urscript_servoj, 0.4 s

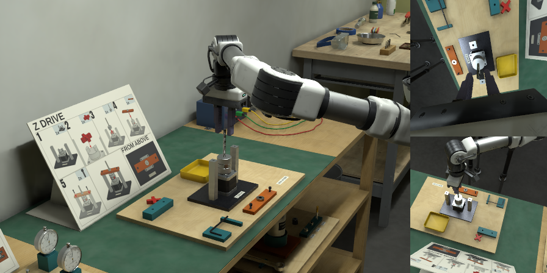R joints -46 106 88 96 74 90 -140, 764 -31 207, 1 -1 -100, 100 0 1, 26. Torso joints 636. Base. Camera 24 1317 761, 48 -81 -35, -86 -51 0
servoj([-0.8047, 1.8497, 1.5308, 1.6685, 1.2898, 1.5716, -2.4429])
rq_move(194)
set_torso([0.636])
set_base([0.000, 0.000, 0.0000])

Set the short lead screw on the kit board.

servoj([-0.8059, 1.8116, 1.5769, 1.6950, 1.3334, 1.5239, -2.4566])
